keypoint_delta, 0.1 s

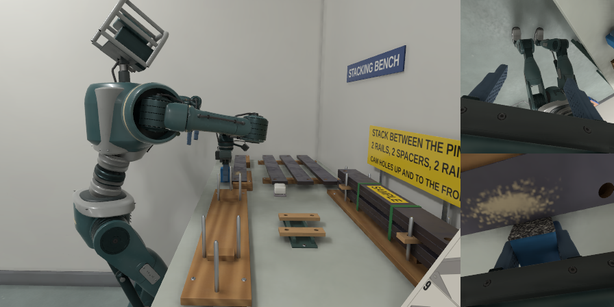R -21 312 1261, -1 100 -1, -4 -1 -100, 44. L -194 182 1520, -5 89 -45, 48 -37 -80, 86. Base. Camera 335, 0 16 99, 100 1 0

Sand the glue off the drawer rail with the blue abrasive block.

R505500532503500491502500511 L501500500 B500500500
